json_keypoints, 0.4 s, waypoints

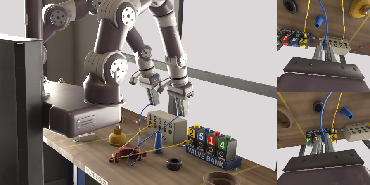R 459 -225 218, 28 -3 -96, 20 98 3, 14. L 515 -44 216, 26 -12 -96, 30 95 -4, 14. Base. Camera -790 -1013 631, 76 61 -23, 64 -77 3
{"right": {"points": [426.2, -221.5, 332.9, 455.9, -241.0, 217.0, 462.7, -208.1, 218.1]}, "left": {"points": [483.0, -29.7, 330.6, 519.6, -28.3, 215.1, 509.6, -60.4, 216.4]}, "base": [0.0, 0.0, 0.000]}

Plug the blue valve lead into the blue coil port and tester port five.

{"right": {"points": [487.7, -235.1, 312.9, 509.9, -251.3, 195.7, 514.9, -231.7, 195.7]}, "left": {"points": [528.6, -47.3, 315.3, 556.9, -44.2, 198.3, 551.9, -63.7, 198.3]}, "base": [0.0, -0.1, 0.000]}
